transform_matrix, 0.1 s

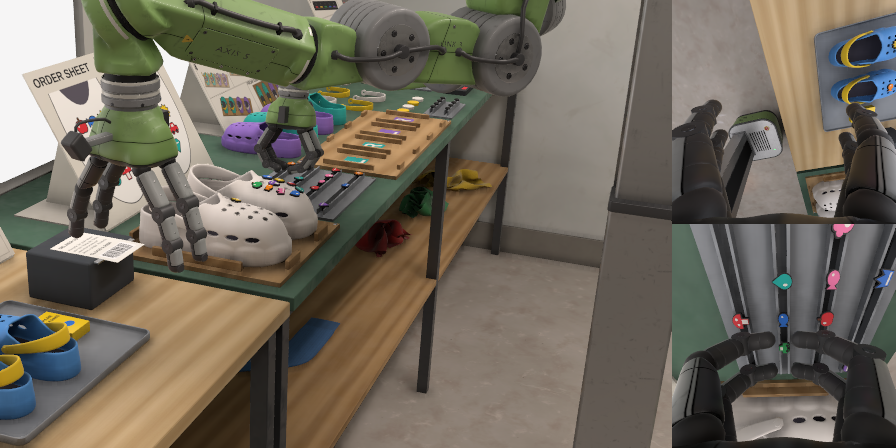R 553 -224 40, 0 15 -99, -100 1 1, 14, tips 19 -15 130, 18 15 130, -18 15 130, -18 -15 130. L 414 593 227, 0 0 -100, 97 -26 0, 126, tips 18 74 147, 18 -74 147, -18 -74 147, -18 74 147. Base. Camera -87 1448 626, 28 -89 -36, -95 -32 4
right matrix: -0.015 -1.000 -0.003 0.553 -0.989 0.014 0.146 -0.224 -0.146 0.006 -0.989 0.040; gripper: 0.014; thumb: 0.019 -0.015 0.130; index: 0.018 0.015 0.130; middle: -0.018 0.015 0.130; ring: -0.018 -0.015 0.130
left matrix: 0.262 0.965 0.000 0.414 0.965 -0.262 -0.005 0.593 -0.004 0.001 -1.000 0.227; gripper: 0.126; thumb: 0.018 0.074 0.147; index: 0.018 -0.074 0.147; middle: -0.018 -0.074 0.147; ring: -0.018 0.074 0.147
base: 0.000 0.000 0.000

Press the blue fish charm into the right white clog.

right matrix: -0.016 -1.000 0.002 0.554 -0.990 0.016 0.139 -0.226 -0.139 0.000 -0.990 0.032; thumb: 0.019 -0.015 0.131; middle: -0.018 0.014 0.131; ring: -0.018 -0.014 0.130
left matrix: 0.262 0.965 0.000 0.414 0.965 -0.262 -0.005 0.594 -0.005 0.001 -1.000 0.227
